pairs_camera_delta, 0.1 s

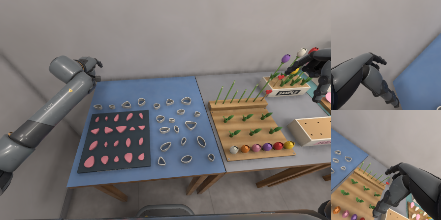R 406 -79 430, 0 61 79, -3 -79 61, 71, tips 17 -13 122, 29 105 124, 6 44 75, -13 40 67. L -329 -164 692, -15 32 93, -5 94 -33, 71, tips 17 13 122, 29 -105 124, 6 -44 75, -13 -41 67. Base. Head -2 52. Camera 617, 0 -61 -79

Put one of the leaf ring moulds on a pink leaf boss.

R: position x=+0 y=+0 z=+0 grip=-1 thumb thumb_x=+0 thumb_y=+0 thumb_z=+0 index index_x=+0 index_y=+0 index_z=+0 middle middle_x=+0 middle_y=+0 middle_z=+0 ring ring_x=+0 ring_y=+0 ring_z=+0 | L: position x=-20 y=+64 z=+21 rotation rx=-11.5 ry=+0.3 rz=-11.0 grip=-1 thumb thumb_x=+0 thumb_y=+0 thumb_z=+0 index index_x=+0 index_y=+0 index_z=+0 middle middle_x=+0 middle_y=+0 middle_z=+0 ring ring_x=+0 ring_y=+0 ring_z=+0 | base forward=+0 left=+0 turn_left=+0.0 | head pan=-0.2 tilt=-0.1
